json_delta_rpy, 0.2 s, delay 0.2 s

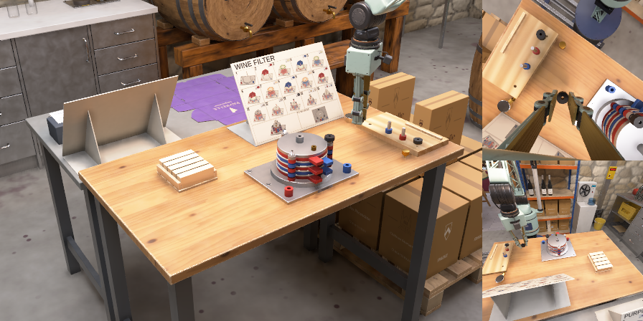R 759 58 113, 0 -1 -100, -44 90 -1, 30. Camera -432 1355 899, 72 -49 -48, -57 -82 -2

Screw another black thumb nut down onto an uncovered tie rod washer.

{"arm": {"position": {"x": 6.4, "y": 24.7, "z": 4.0}, "rotation": {"roll": 0.0, "pitch": -0.2, "yaw": 15.7}, "grip": 0.11}}
